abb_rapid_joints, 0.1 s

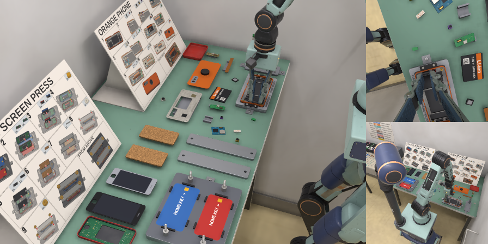R joints 20 27 4 130 -4 23 78, 379 -104 44, 0 0 -100, 100 -1 0, 17. Torso joints 400. Base. Camera 233 1107 933, 24 -73 -64, -95 -33 2
MoveAbsJ [20.4,26.7,4.0,129.8,-4.3,23.4,77.8], vmax, fine, tool0;
g_MoveTo 17.2;
Set_torso [399.8];
Set_base [0.0,0.0,0.0];

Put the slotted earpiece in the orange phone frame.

MoveAbsJ [21.1,26.9,4.6,129.5,-3.9,23.9,77.1], vmax, fine, tool0;
g_MoveTo 12.6;
Set_base [0.0,-0.1,0.0];
